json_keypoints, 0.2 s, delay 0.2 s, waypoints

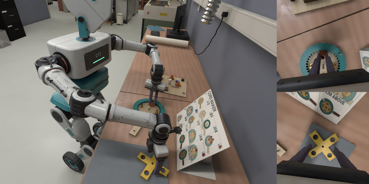R 621 -228 44, 0 0 -100, 61 -79 0, 98. L 451 174 43, 0 0 -100, 99 12 0, 19. Base. Camera 690 -639 730, -32 74 -59, 89 45 8
{"right": {"points": [621.4, -228.1, 163.6, 585.0, -181.4, 43.7, 657.3, -274.7, 43.6]}, "left": {"points": [451.1, 173.5, 162.8, 470.5, 176.1, 42.8, 431.7, 171.4, 42.8]}, "base": [0.0, 0.0, 0.000]}

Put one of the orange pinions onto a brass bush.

{"right": {"points": [621.0, -228.4, 163.5, 584.6, -181.7, 43.6, 656.9, -275.0, 43.4]}, "left": {"points": [451.0, 173.5, 166.8, 475.5, 176.5, 46.8, 426.7, 170.9, 46.8]}, "base": [0.1, 0.0, 0.000]}
